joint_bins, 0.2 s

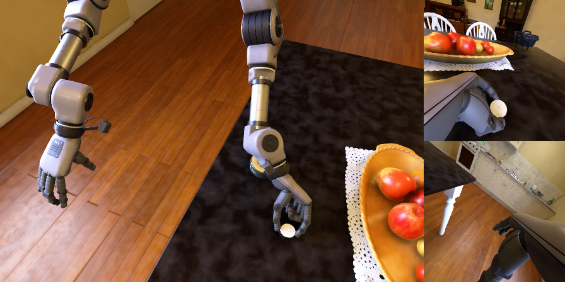R joints 35 -19 39 151 41 -158, 621 43 84, 0 0 -100, 100 0 0, 96, tips 15 -12 123, 26 105 124, 5 106 125, -16 106 122, -40 102 103. L joints 8 19 40 -50 -30 163, 476 565 13, 68 8 -73, 23 -97 11, 20, tips 15 -22 125, 23 -70 126, 5 -43 74, -11 -40 66, -27 -38 60. Torso joints 719. Base. Camera 861 531 717, -61 -28 -74, -42 91 0

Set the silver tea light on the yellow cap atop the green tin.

128 128 128 128 128 128 255 128 128 128 128 128 128 128 128 128 128 128 128 128 128 128 128 128 130 130 127 126 13 128 130 127 127 130 128 128 128 127 128 128 127 128 128 127 128 128 128 128
